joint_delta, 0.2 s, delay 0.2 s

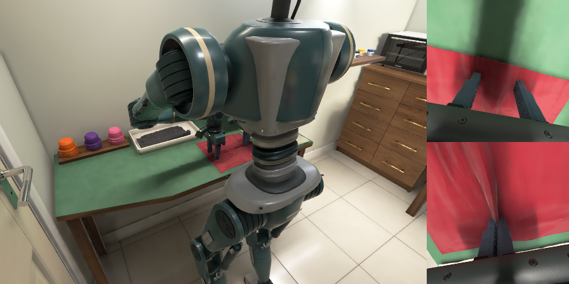R joints 74 46 -125 112 -123 54 -6, 317 -211 753, 0 1 -100, 100 -6 0, 2. L joints 54 9 -98 90 53 -79 -4, 325 -31 754, 1 1 -100, 100 -4 1, 53. Torso joints 444. Base. Camera -383 434 1374, 70 -46 -55, -54 -84 2

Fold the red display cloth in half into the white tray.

R498499499496501498498503 L499500499498498502500496 B500500500
